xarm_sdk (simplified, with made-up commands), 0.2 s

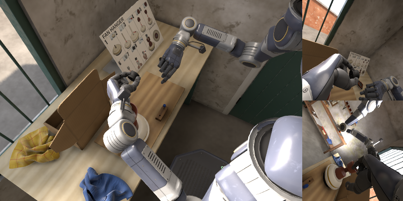R 423 -111 253, 26 55 -79, -35 82 46, 28, tips 15 17 124, 15 76 125, 6 43 74, -10 41 66, -22 39 60. L 476 40 387, -7 -96 -28, -100 7 2, 10, tips 15 -29 124, 15 -64 125, 7 -44 65, -10 -42 59, -22 -41 53. Base. Camera 229 390 910, 24 -48 -84, -87 -48 3
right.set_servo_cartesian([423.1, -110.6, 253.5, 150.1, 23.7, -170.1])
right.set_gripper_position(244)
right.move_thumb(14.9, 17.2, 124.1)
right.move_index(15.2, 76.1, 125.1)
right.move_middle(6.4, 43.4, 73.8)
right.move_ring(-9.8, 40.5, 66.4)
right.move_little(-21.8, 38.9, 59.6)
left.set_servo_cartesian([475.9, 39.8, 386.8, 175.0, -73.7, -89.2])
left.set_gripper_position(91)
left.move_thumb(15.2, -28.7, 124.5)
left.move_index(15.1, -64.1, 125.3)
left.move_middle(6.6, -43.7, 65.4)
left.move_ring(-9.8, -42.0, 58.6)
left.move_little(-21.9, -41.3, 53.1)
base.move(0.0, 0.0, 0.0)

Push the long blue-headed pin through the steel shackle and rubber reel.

right.set_servo_cartesian([409.3, -109.1, 203.5, 163.5, 27.7, -161.2])
right.set_gripper_position(240)
right.move_thumb(15.0, 16.6, 124.1)
right.move_index(15.3, 76.5, 125.1)
right.move_middle(6.4, 43.4, 73.2)
right.move_ring(-9.9, 40.6, 65.9)
right.move_little(-21.6, 38.8, 59.6)
left.set_servo_cartesian([478.5, 66.3, 375.9, 175.0, -66.1, -87.2])
left.set_gripper_position(0)
left.move_thumb(15.2, -34.3, 123.0)
left.move_index(15.6, -58.5, 123.8)
left.move_middle(6.5, -43.8, 65.8)
left.move_ring(-9.8, -41.8, 58.9)
left.move_little(-21.7, -40.8, 53.5)
